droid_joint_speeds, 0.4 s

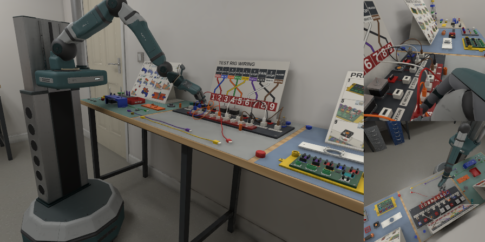R joints -24 49 98 -19 58, 671 312 94, 19 64 -74, 94 -32 -5, 0, tips 14 40 124, 15 65 126, 7 45 63. Torso joints 641. Base. Camera 1151 -693 297, -49 83 -27, 86 51 3

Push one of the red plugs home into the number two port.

[-0.01, 0.08, -0.03, -0.13, -0.02, 1.00, -0.003, -0.025, 0.010, -0.002, 0.023, 0.008, 0.000, 0.000, 0.000, 0.000, 0.000, 0.000, 0.000]
